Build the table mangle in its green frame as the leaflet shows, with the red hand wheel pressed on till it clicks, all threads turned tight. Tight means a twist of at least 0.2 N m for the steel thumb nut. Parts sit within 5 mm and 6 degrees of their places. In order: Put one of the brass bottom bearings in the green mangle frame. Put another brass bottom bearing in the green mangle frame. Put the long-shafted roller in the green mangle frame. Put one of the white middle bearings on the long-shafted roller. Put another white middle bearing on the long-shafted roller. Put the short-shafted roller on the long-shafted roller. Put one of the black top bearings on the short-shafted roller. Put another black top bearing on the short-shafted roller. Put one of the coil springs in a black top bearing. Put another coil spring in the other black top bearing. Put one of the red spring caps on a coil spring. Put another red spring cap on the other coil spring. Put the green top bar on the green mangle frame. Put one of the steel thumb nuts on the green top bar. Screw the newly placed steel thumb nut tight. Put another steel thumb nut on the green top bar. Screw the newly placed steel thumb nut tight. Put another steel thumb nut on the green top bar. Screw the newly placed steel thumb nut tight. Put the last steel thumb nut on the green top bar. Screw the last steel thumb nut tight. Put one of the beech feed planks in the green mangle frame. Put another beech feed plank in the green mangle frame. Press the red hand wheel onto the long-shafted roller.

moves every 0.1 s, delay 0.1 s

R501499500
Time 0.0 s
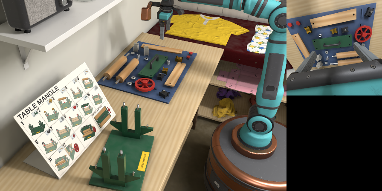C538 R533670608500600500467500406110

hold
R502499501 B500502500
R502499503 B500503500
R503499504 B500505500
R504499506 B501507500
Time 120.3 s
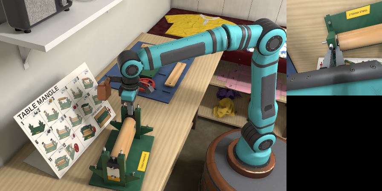C538 R491696475501600499478499402010

R501502501
hold
hold
R501499501500500500514
hold
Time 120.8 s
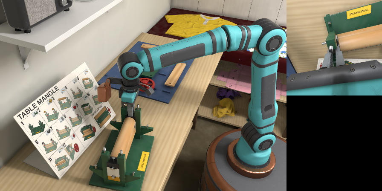C538 R491697475501600499478499402010

hold
hold
R502493500
R502483500
R501471500
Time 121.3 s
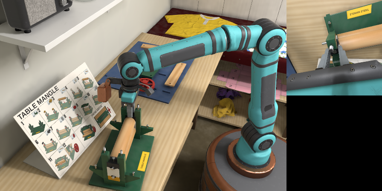C538 R491696475501600499478500402024

R501462500
R501461503
R503467507
R507478518500501500500
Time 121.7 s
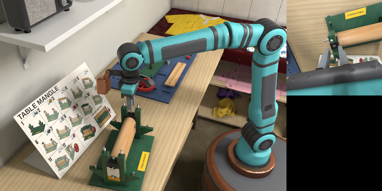C538 R491686475500600499478499402024

R512487532500502500500
R517495546500503500500
R521499557500504500500
R522503561501504500500
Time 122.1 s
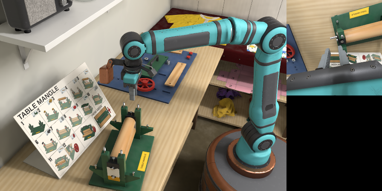C538 R494680485501600499476499403024

R523505563501504501500
R523507563501505501503
R523507564500505500500
R523508564500505500500
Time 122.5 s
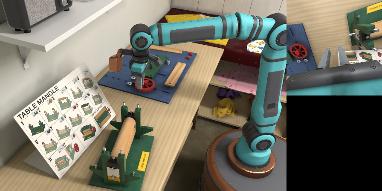C538 R501682507500600499471499404027

R522509563501506500500
R523510563501506500503
R523510563501506500500
R523511563501506500500
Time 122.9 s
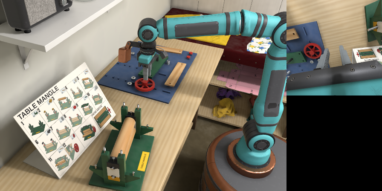C538 R509686529500600499464499407030

R522512563501506500500
R522513563501506500503
R522512563501506500500
R522513562501506500500
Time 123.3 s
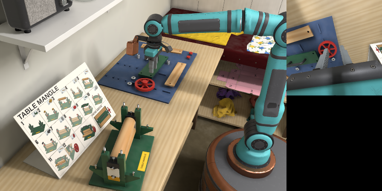C538 R517690552500600499457499410033

R522513562501506500500
R522514562501506500500
R522514562501506500500
R521515562501506500500
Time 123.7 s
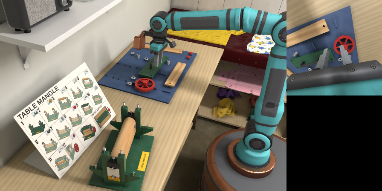C538 R524695574500600499451499413033

R521516562501506500500
R521517562501506500500
R521517562501505500500
R521518561501505500500
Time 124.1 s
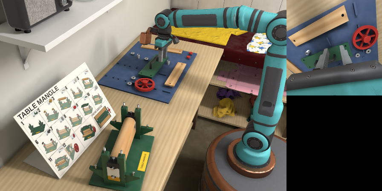C538 R532701596500600499444499417033

R521519561500504499500
R520521558501504499500
R519522555501504500500
R516522544501503500500
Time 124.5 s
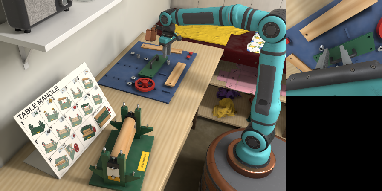C538 R540709620500600499439499421033

R511520531501502500500
R506515517
hold
hold
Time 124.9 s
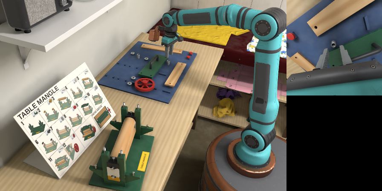C538 R543716631500600500437499422033

hold
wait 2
R500499498
R500499497
hold
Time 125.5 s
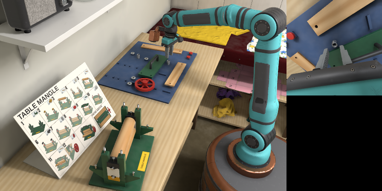C538 R543717631500600500437500422033

hold
hold
R501506499
R501514499500501500500
R501522499
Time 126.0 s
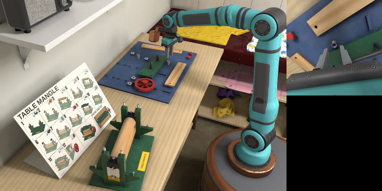C538 R543717631500600500437500422033

R500523500
R500520499
R500515499
R500508499
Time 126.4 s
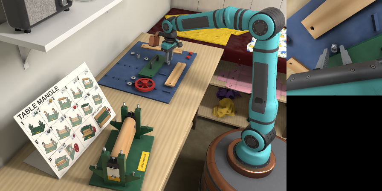C538 R543726631500600500437500423033

R501503499
hold
R501499499500500500475
hold
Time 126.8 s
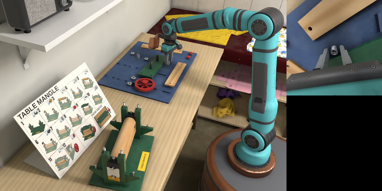C538 R543728631500600500437500423033

hold
hold
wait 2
R500489499
R500480498
